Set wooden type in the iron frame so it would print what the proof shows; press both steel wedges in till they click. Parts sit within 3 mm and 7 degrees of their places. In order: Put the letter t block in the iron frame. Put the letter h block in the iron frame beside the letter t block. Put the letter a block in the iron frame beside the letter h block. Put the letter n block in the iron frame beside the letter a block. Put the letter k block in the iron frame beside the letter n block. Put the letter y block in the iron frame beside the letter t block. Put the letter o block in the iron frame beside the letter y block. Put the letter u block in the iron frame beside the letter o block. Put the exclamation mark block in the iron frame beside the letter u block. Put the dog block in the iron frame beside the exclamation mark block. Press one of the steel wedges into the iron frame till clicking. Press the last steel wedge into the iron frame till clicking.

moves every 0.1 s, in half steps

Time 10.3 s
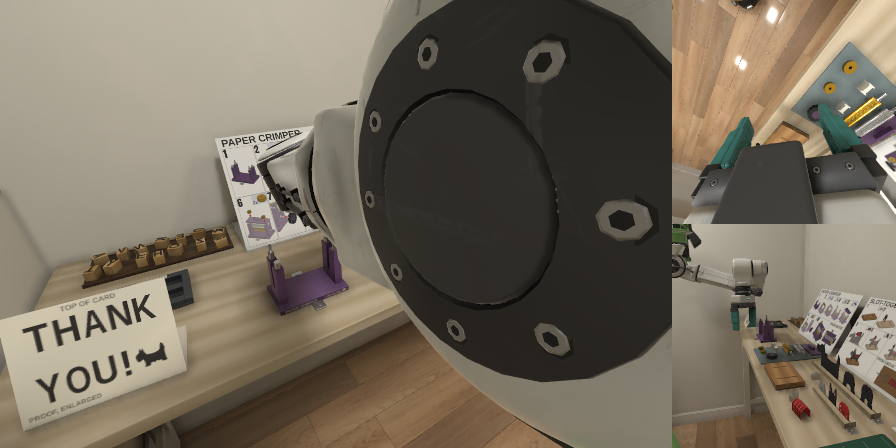C527 R566566380509600505404507528094e486530353

hold
B503500495
B509501481
B517502465
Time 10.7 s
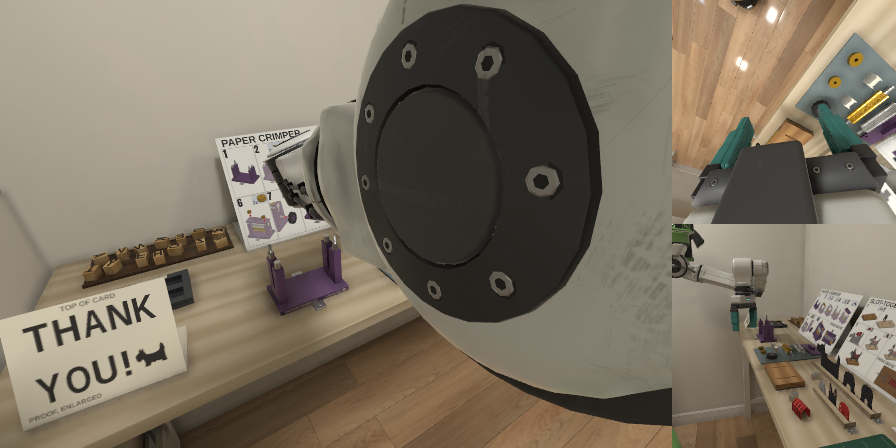C527 R571566382509600504405507532094e488530357

B525503451
B529503442
R500500500 B530502439
B529502442
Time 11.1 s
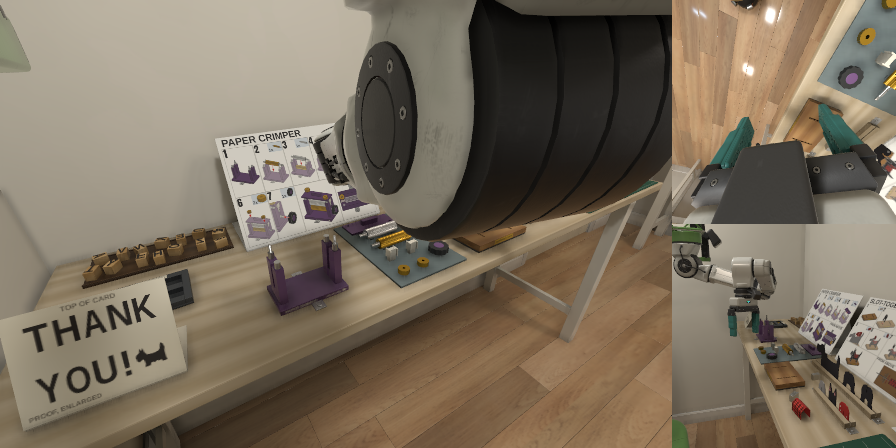C527 R590566389510600503413507548094e503530378

B525503450
B518502464
B509501481
hold
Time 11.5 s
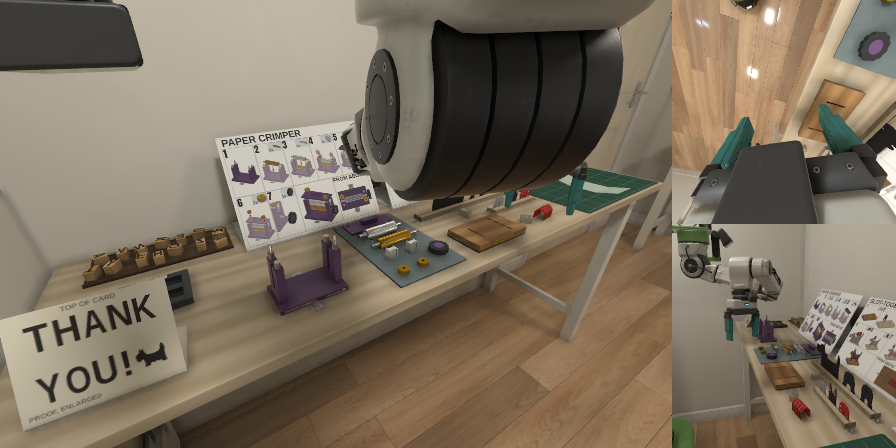C527 R600566392510600502417507556094e514530390

hold
hold
hold
hold
B500500500
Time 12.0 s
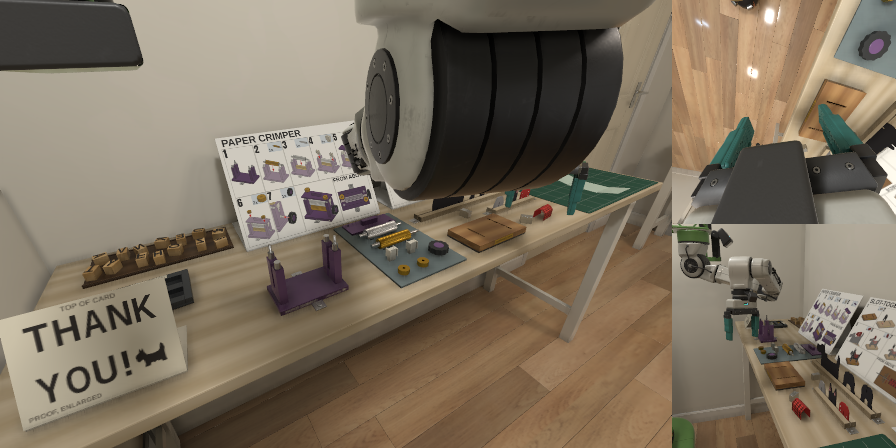C527 R600566392510600502417507556094e515530391

R497500501
R491500508502498501500
R485500514502494499500
R477498520504492499500
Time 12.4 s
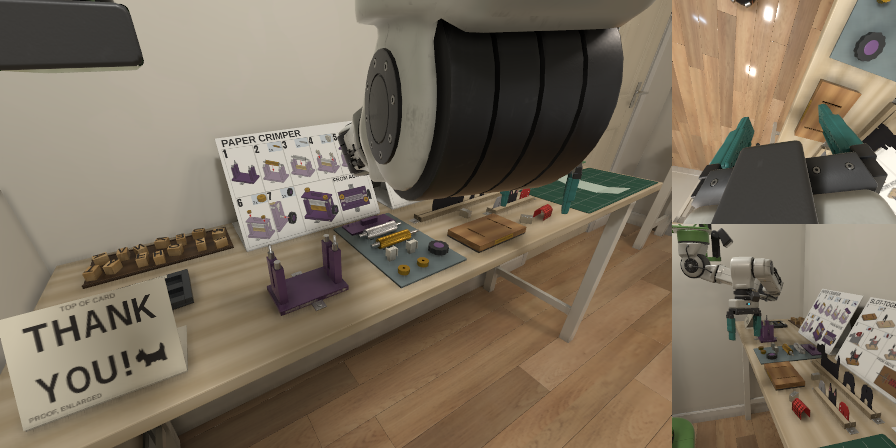C527 R597566394510599503416507553094e513531391

R467498525504490499500
R461500530507488498500
R453500536507486498500
R444498539509486499500
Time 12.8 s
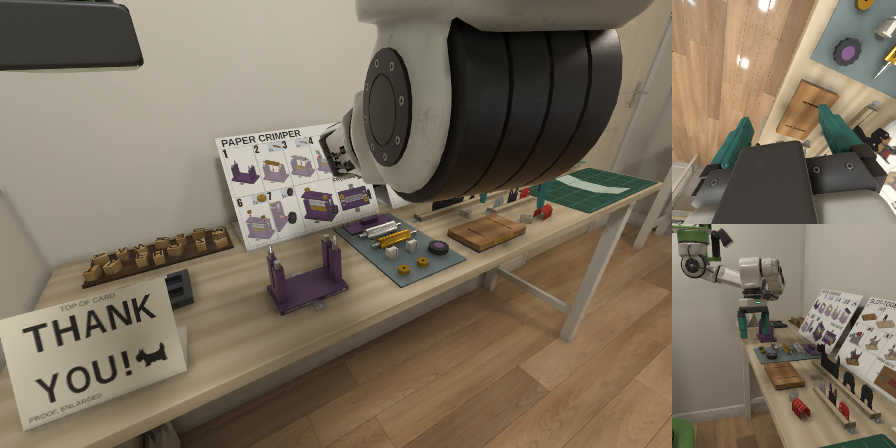C527 R588566401511599509411505546094e504531389

R435498543511484497500e433494486
R425498546511480497500e426492481
R417498546511478499500
R409498543513476500500
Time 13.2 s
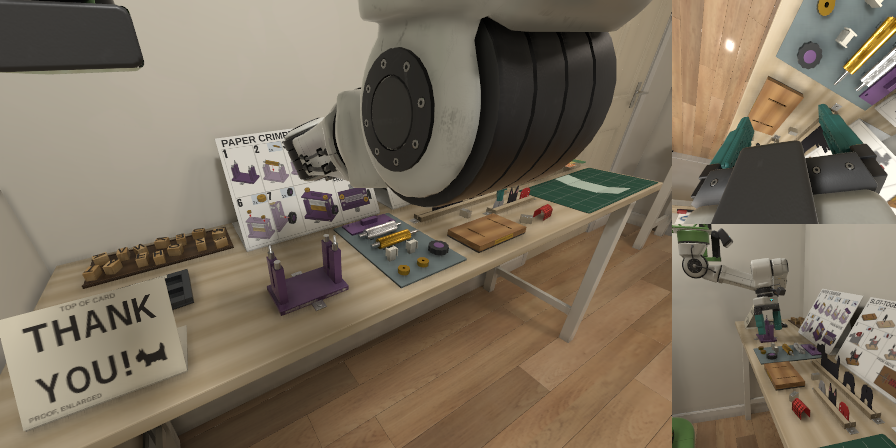C527 R571566411510598519405503532094e489530385

R404496541515476498500
R395494541515474498500
R388494537515474500500e415494451
R382494531515472500500e413494442
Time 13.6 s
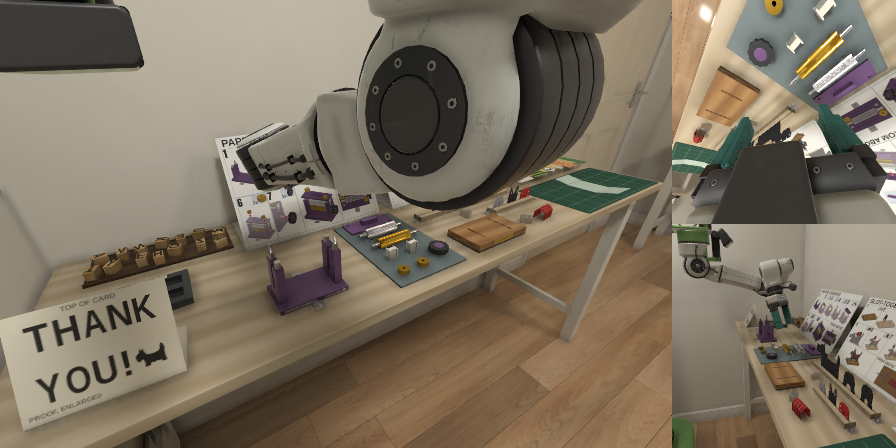C527 R548565419506595532401502513094e471530376

R375492524516472501500e416496434
R372492515516472503500e418498427
R370490508518470503500e424496422
R368490501518470503500
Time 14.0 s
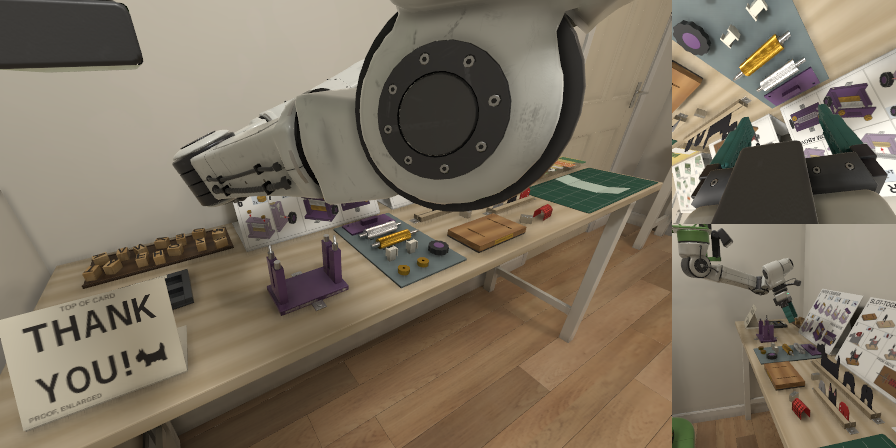C527 R523563422498590543400500494094e453530360

R366490492518470503500
R369486483517470505500
R372486473517470505500
R376486468515472507500e450494397
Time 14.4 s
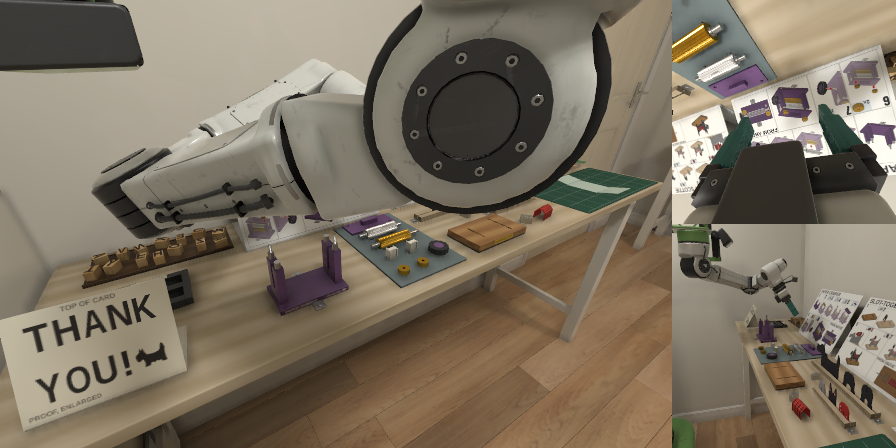C527 R491560418483583553405500469094e440531339

R380486461515472507500e460492398
R384484454515472507500
R391484447514474509500
R400484444514474509500
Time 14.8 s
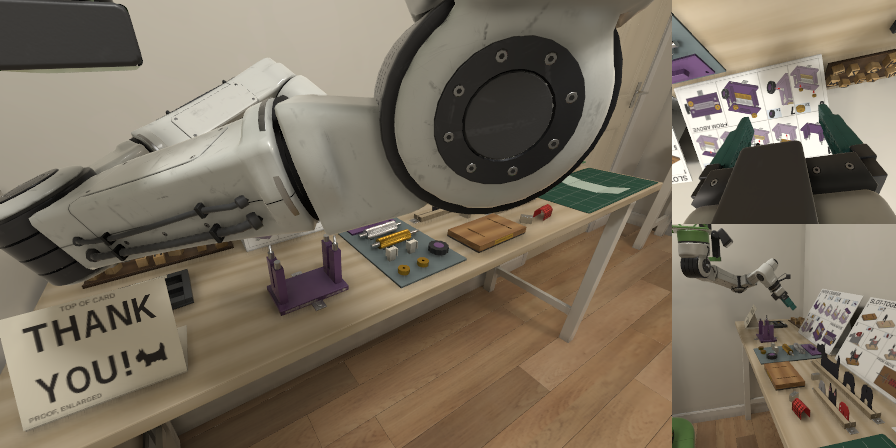C527 R467557408467575557413499451094e433530316

R409484443512476508500
R416484441512476508500
R423486439512478508500
R431486439510480509500
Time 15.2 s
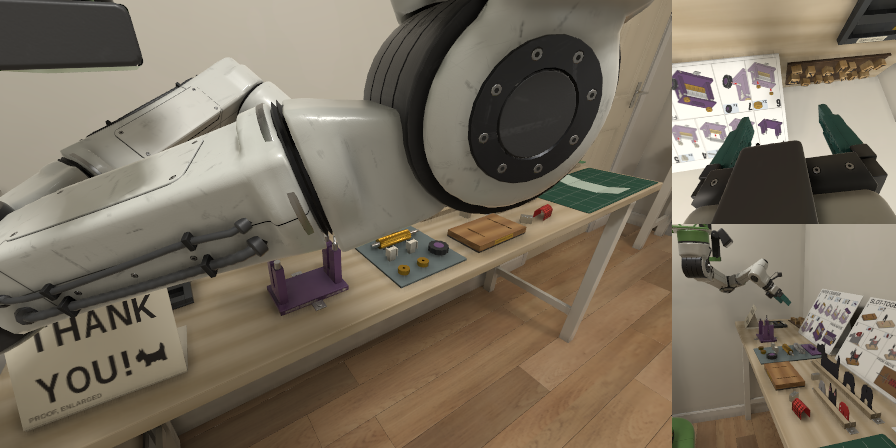C527 R449554395453568557422500437094e432530294

R439486441508480509500
R448486444506482506500
R455488449506484506500
R462490453506486506500
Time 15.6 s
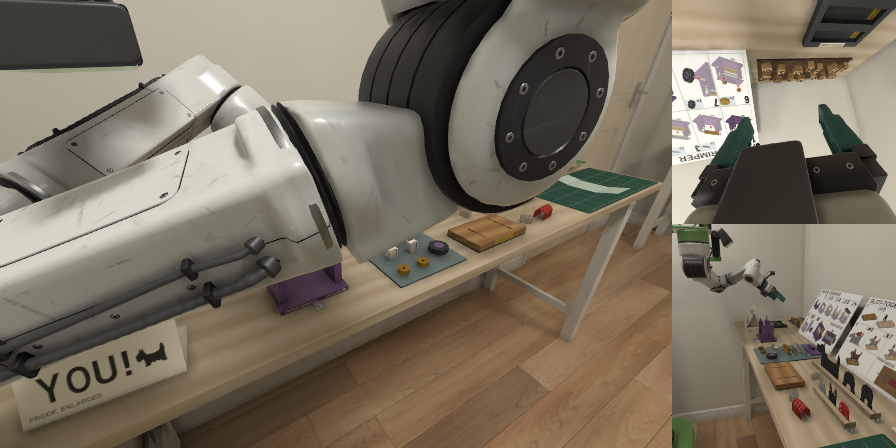C527 R439551384444563554430500428094e435530279

R467490456506488506500
R474490463505490506500
R480492471503492503500
R484494476501494502500
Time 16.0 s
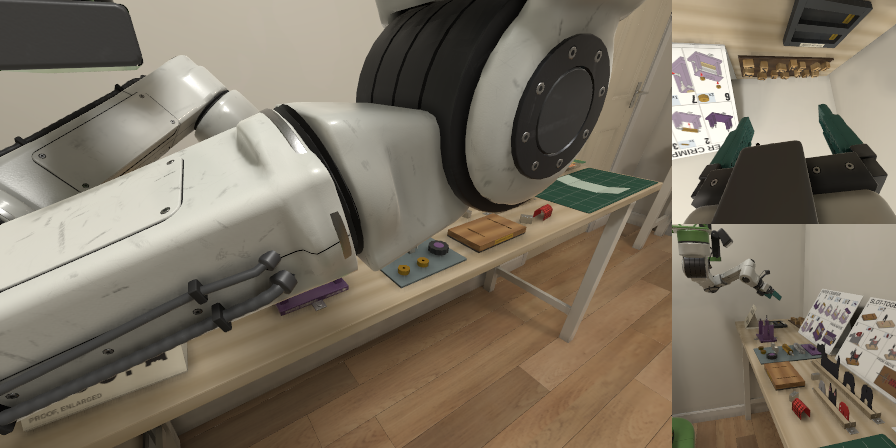C527 R432549375438558552436500423094e438530270

R490496484501496502500
R494498492
hold
hold
hold
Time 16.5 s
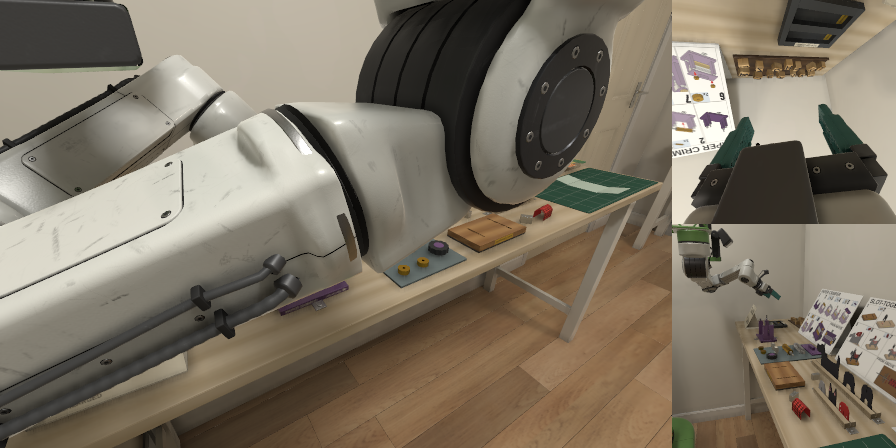C527 R431549374436557551437500422094e439530267

R501500498 B502500500
B506500500
B513500500
B519500501
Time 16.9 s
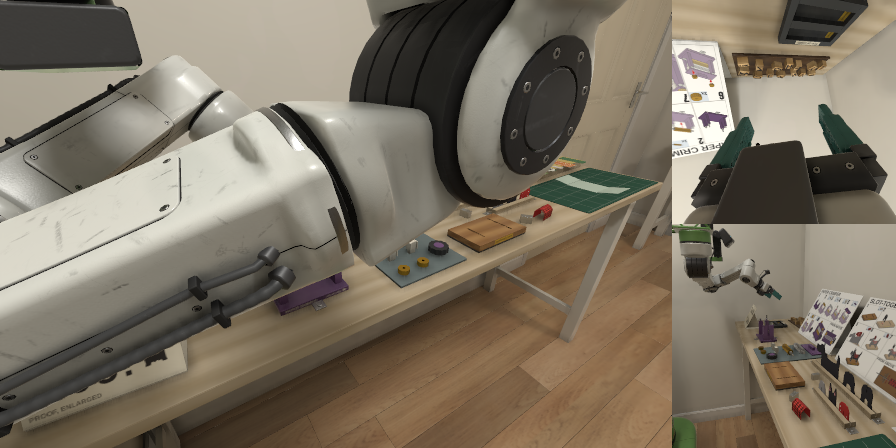C527 R430549376436557551437500422094e437530270

B525501501
B530501501
B534501501
B537501501
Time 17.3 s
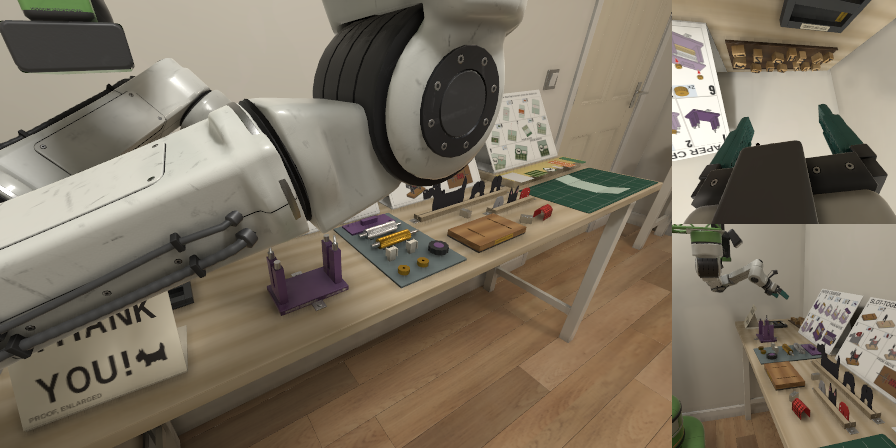C527 R422549386436557551437500422094e430530280

B538501502
B539501501
B538500501
B536500502
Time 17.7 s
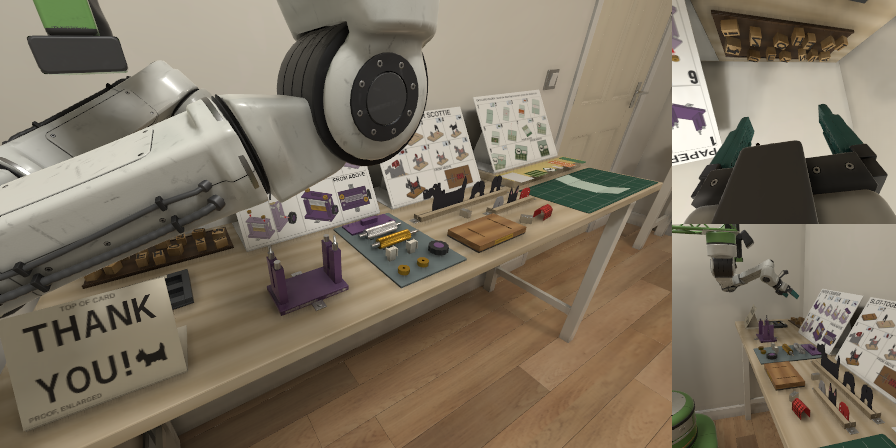C527 R411549400436558551438500422094e420530293

B533501501
B528501501
B523500501
B517500500
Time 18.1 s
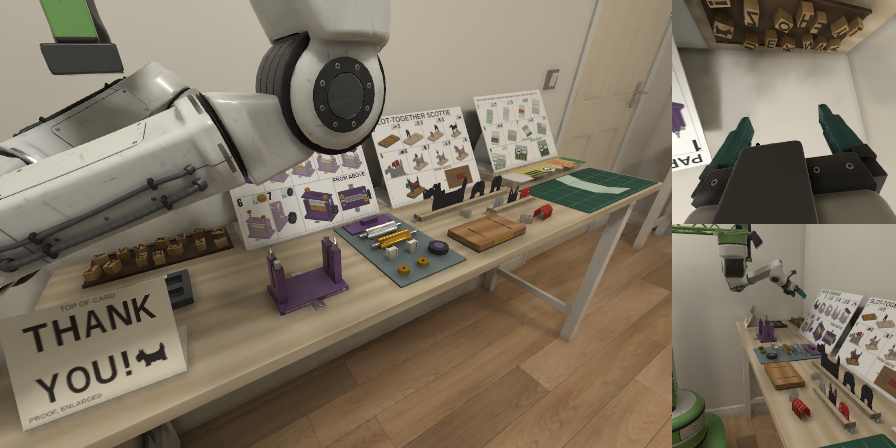C527 R404549410436558551438500421094e413530303

B510501500
hold
hold
hold
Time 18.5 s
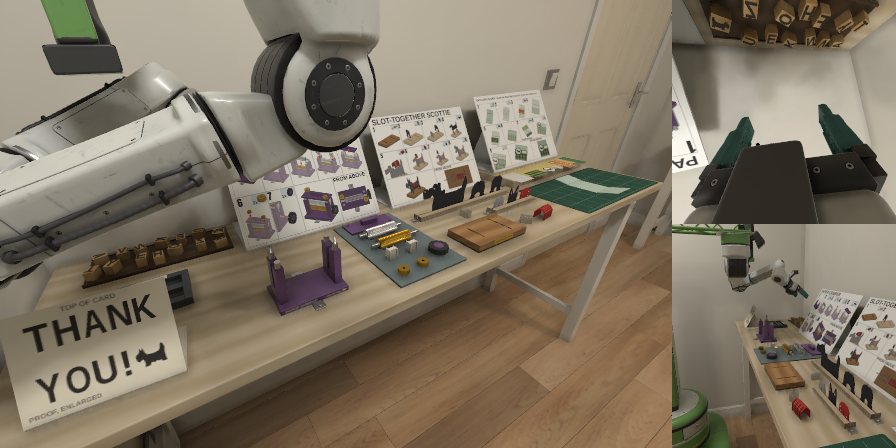C527 R402549412436558551438500421094e411530305

E512505
E537516
E570531
E599543
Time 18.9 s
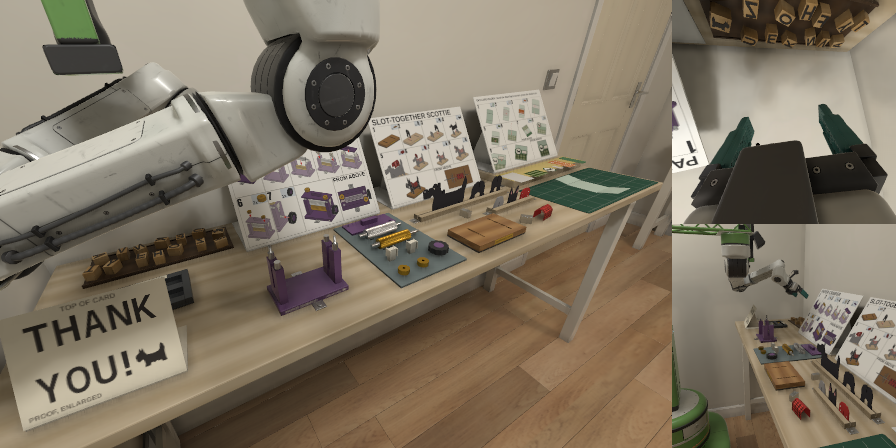C527 R402549412436558551438500421094e411530306

E615550
E613549
E594540
E561526
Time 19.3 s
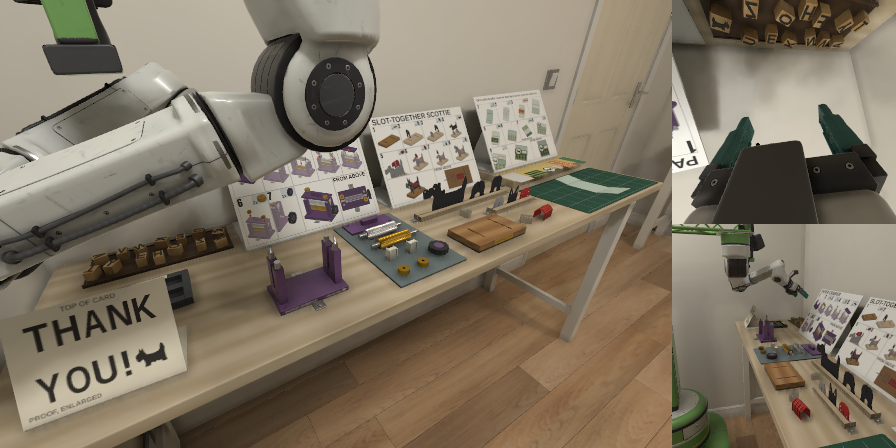C527 R402549412436558551438500421094e411530305

hold
hold
hold
hold
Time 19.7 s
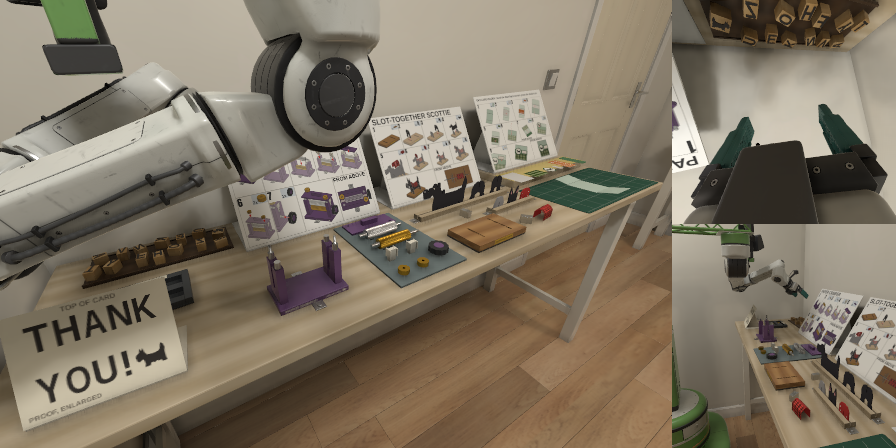C527 R402549412436558551438500421094e411530305

hold
hold
R487506494500496493460
R470514485501490483460
R449524477502484471460
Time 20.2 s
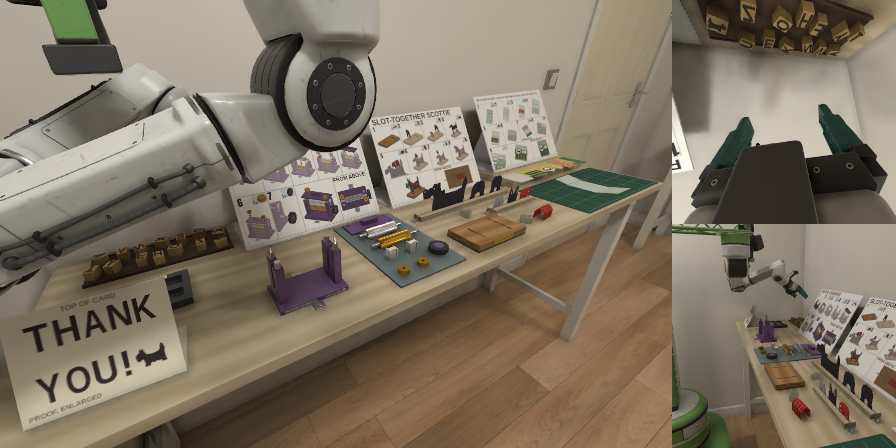C527 R398551410439563548442506418094e412531304

R436538470500478461500
R425550463499470454500
R418558460495466452460
R417562458491462454465
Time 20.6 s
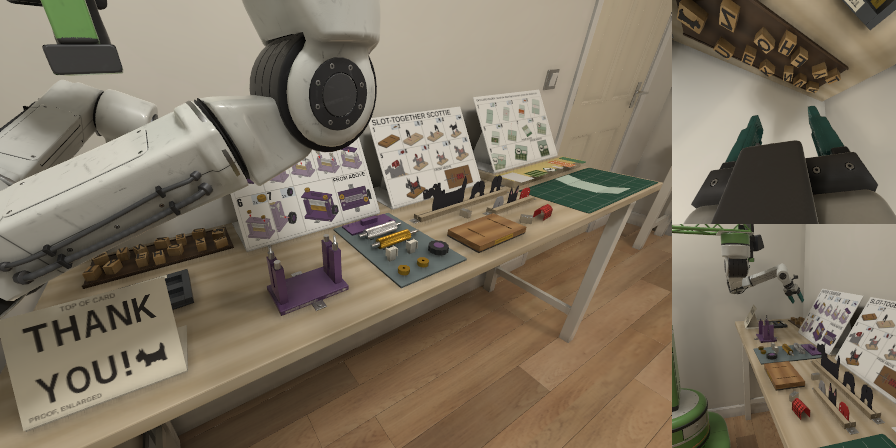C527 R381563402454582533467519408062e414534301

R420564459490460455500
R423566460486456457500
R424566459482456462500
R432564464481460467500
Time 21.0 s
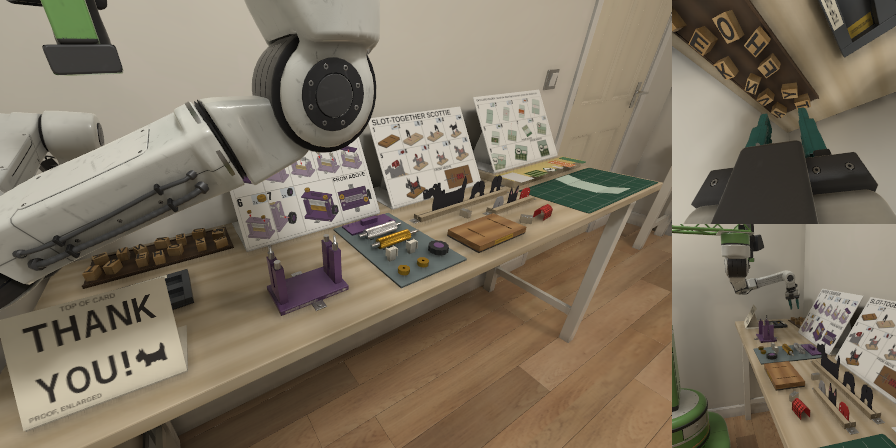C527 R364577393475596512504513401040e411535309

R441558467481464472500
R457544474483472480500
R472530484486480488500
R486520492492490495500
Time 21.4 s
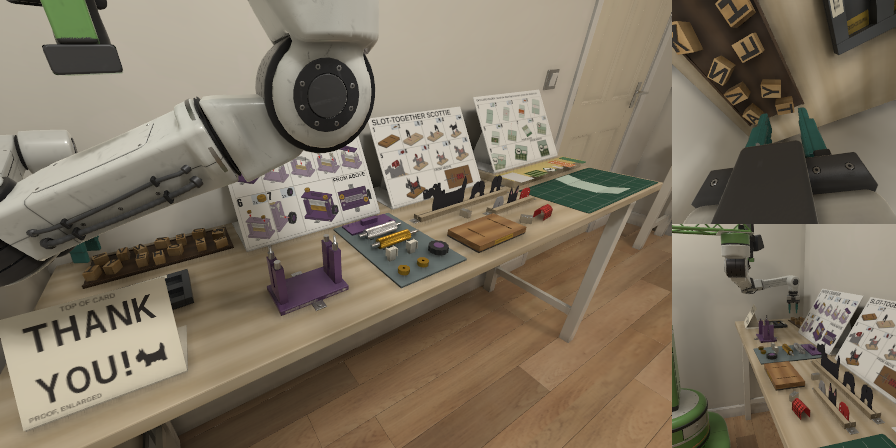C527 R356586389488599498522501403040e407533320

R496516498
hold
R500502500
hold
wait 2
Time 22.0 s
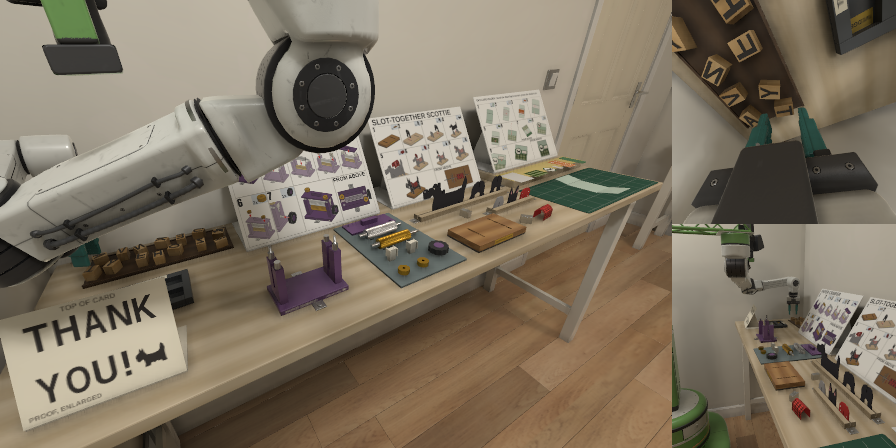C527 R356588388488599497524500403040e408534321

R495510499500498500500
R489520497
R492522498
R497516499
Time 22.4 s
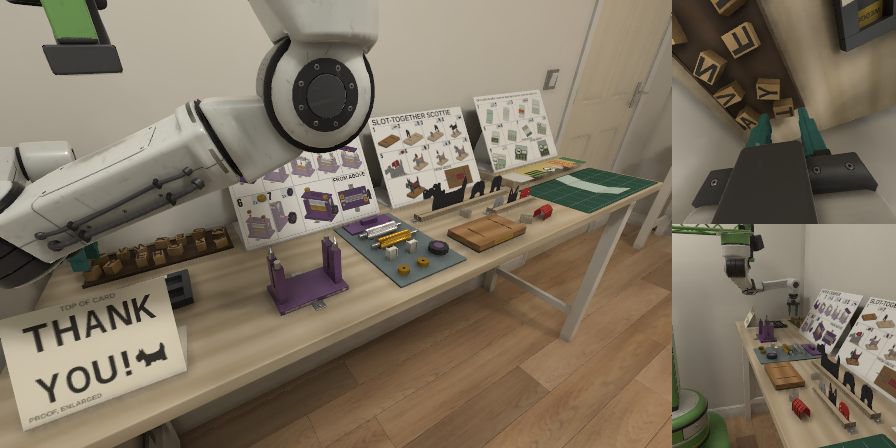C527 R354591388489599497524500403040e408536321

R499518498
R502520499500500500480
R502514499
R500504500
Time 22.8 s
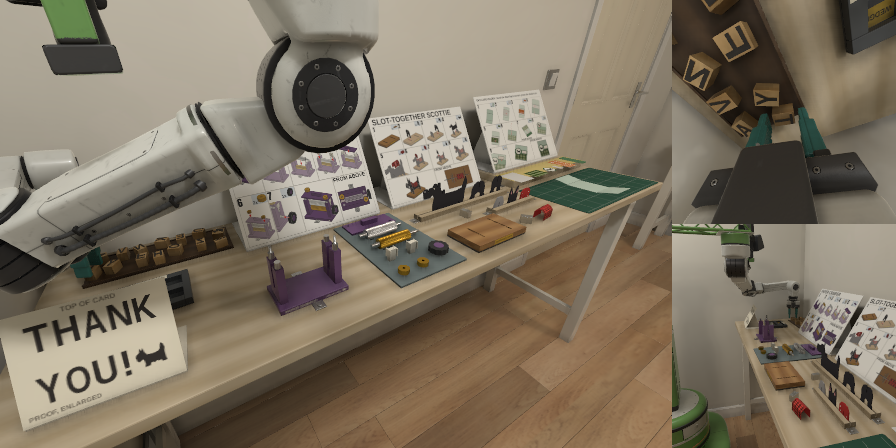C527 R355595388489599497524500403040e408537322

hold
hold
hold
Re495488499
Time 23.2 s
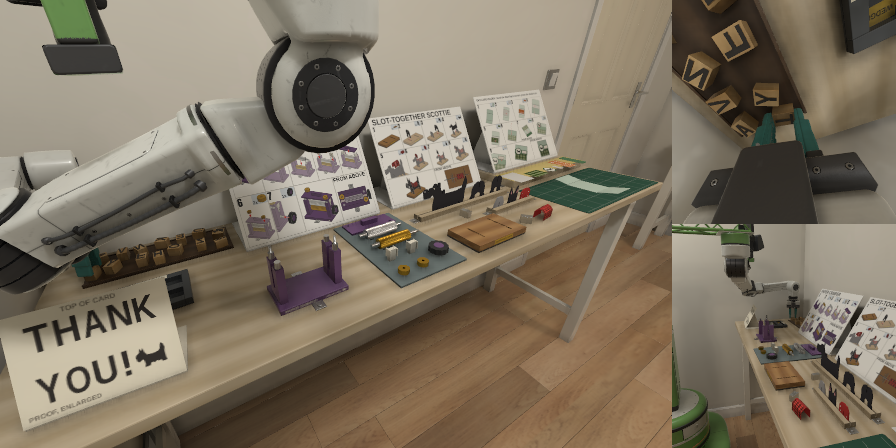C527 R354595388489599497524500403029e408537322

Re490468494
Re485454495
Re485450495
Re486452499
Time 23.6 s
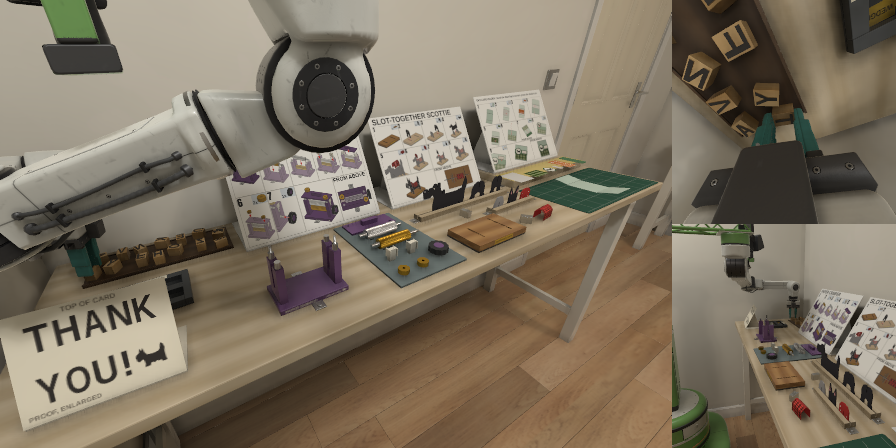C527 R354595388488599497524500403029e406529321

Re488452500
Re490462503
hold
hold
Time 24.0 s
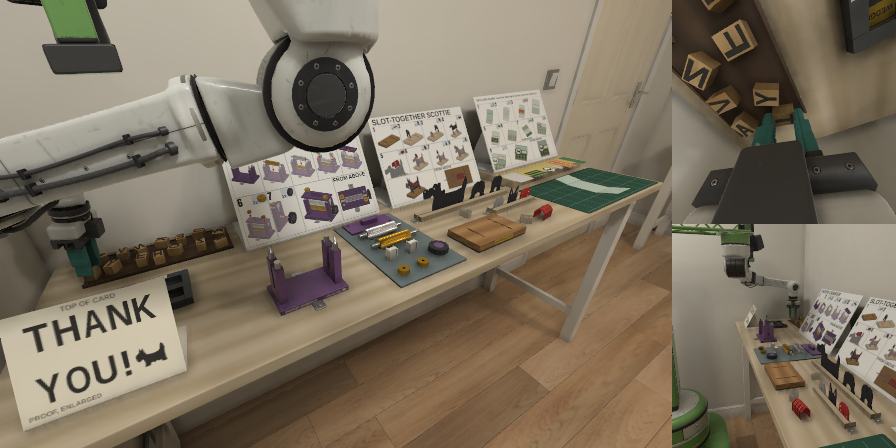C527 R354595388489599497524500403029e404521321

hold
R500488500
R502476499
R502462499
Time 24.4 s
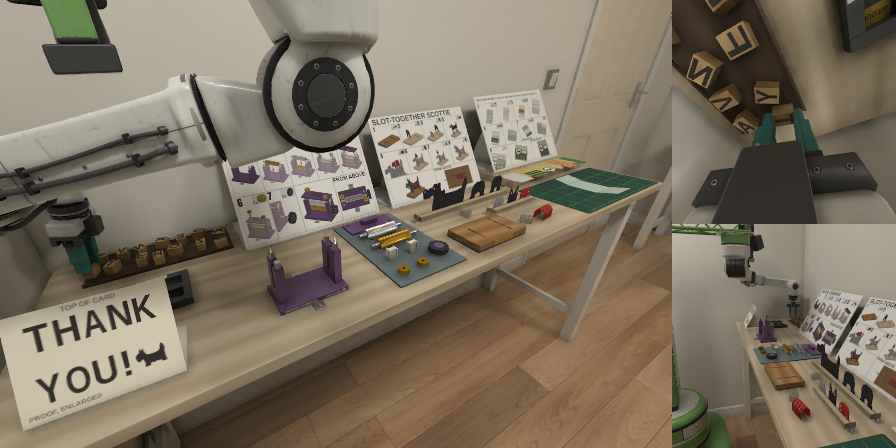C527 R354593388489599497524500403029e404520320

R500458500500498500500
R506468499499486498500
R514484496499472498500e500486496
R525490495500454500500e502500492
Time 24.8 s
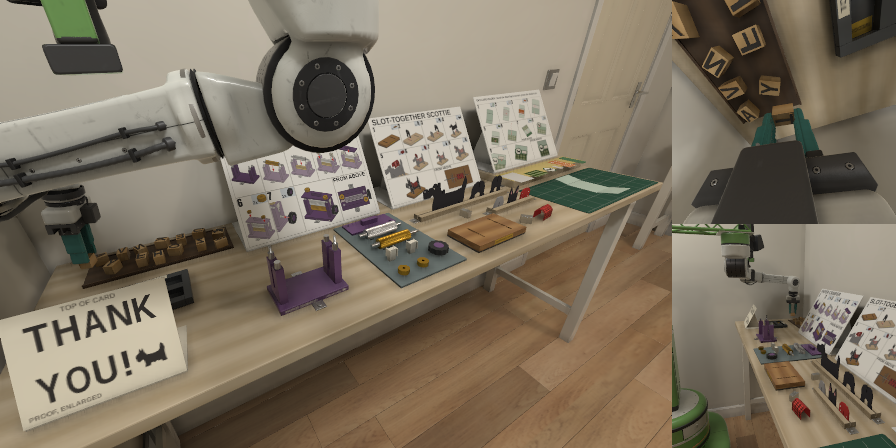C527 R356586388489599496535500406029e404517319

R533490492500438500500
R542492492500424500500
R546490491500416500500
R549492492500412500500
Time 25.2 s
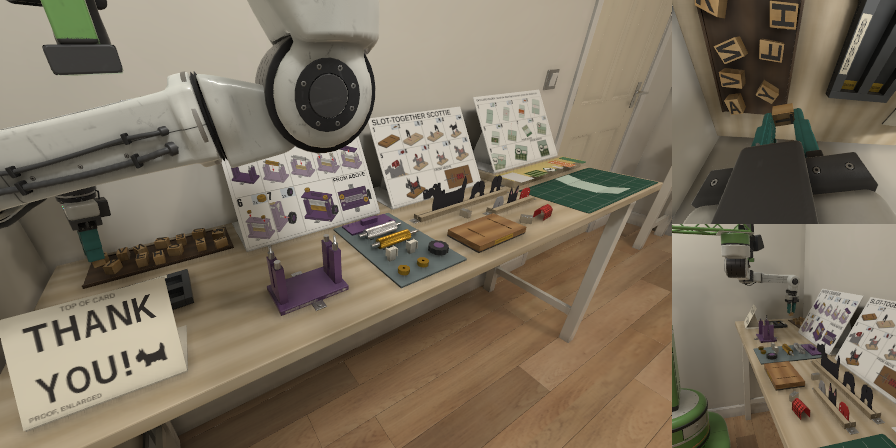C527 R364584386492599491578501437029e405519317

R549494492499412498500e506512490
R549496492499412498500e506512490
R549496492499412498500e506514487
R549498492499412498500e508520486
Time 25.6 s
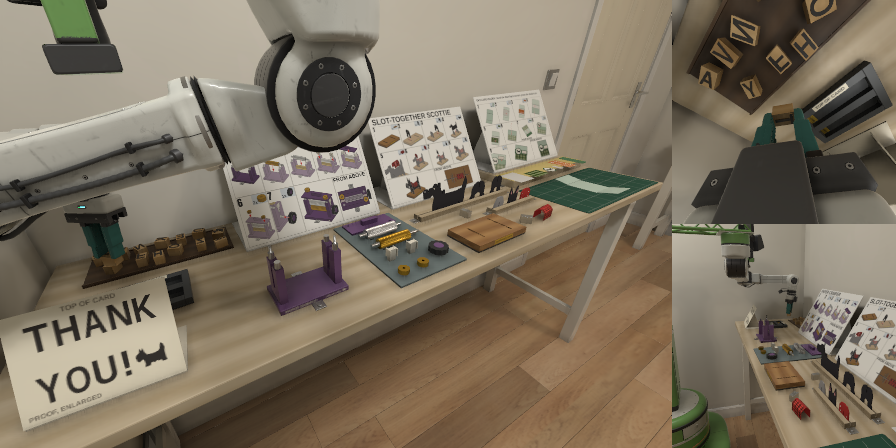C527 R373583384499599489600500490029e406522314

R549498492500412500500e512526481
R550500494500412500500e514526480
R550502494499412498500e514526480
R548500495499412498500e515524477
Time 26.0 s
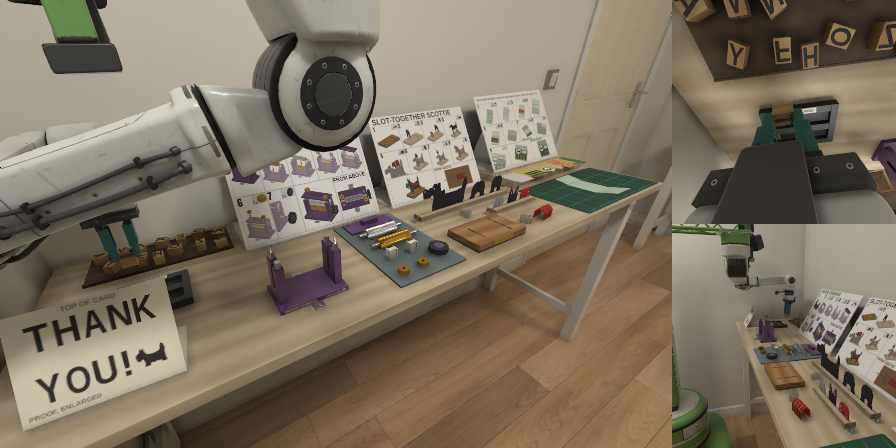C527 R385583383507599491580500560029e409527310

R548502495500410500500e517522474
R547504493500410500500e520526472
R548506495500412500500e522528471
R546506496500412500500e517510469
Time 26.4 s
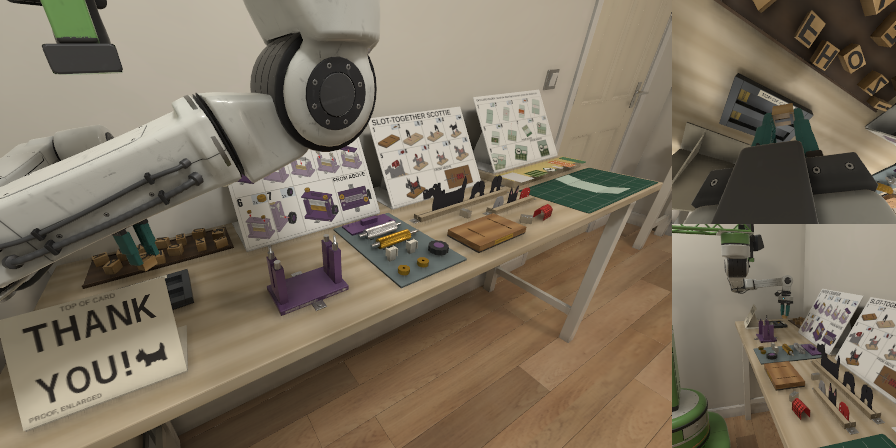C527 R394584381511599496533500594029e413533304

R546506496499414498500e518510468
R541508494501420497500e523524472
R536510497502428499500
R527508498500444500500
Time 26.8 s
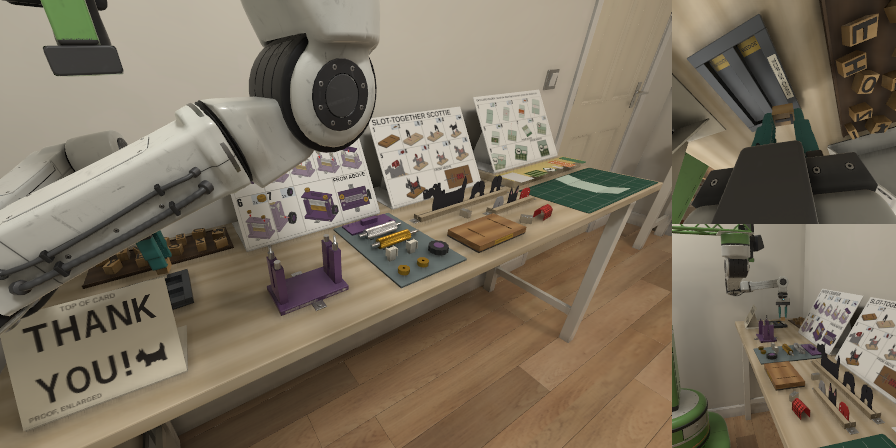C527 R405586380511599504466500594029e417537298

R517506497500464500500
R509508499500482500500
R502510499
R500508500
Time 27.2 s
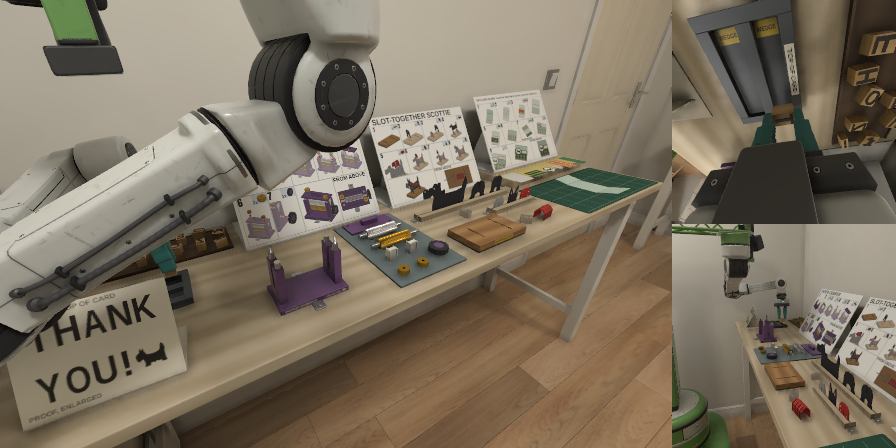C527 R407588380510599506450500587029e420540297

hold
hold
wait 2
R502508499510500506500
R503516498519500509500
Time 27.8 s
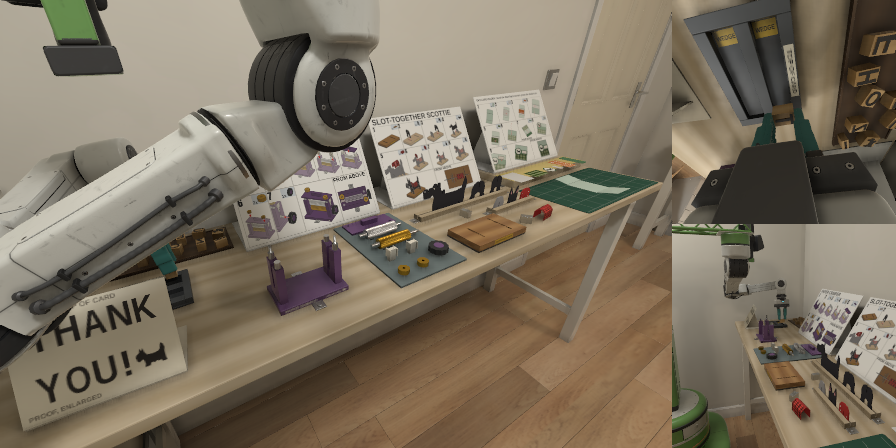C527 R407589380510599507451499587029e421542295

R503516498517500509500
R502514499
R501510497
R502504496
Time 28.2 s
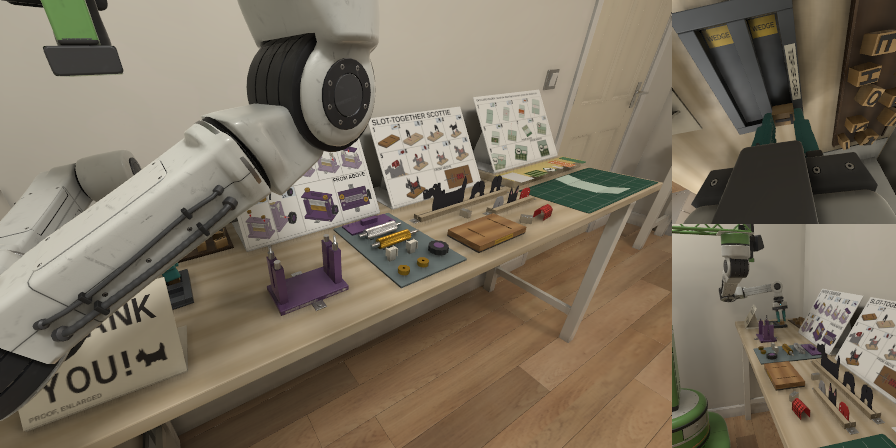C527 R408592380505599516451488586029e426546291

R502504499495500496500
R499508503490500494500
R499512503486500492500e474484527
R499510503487500494500
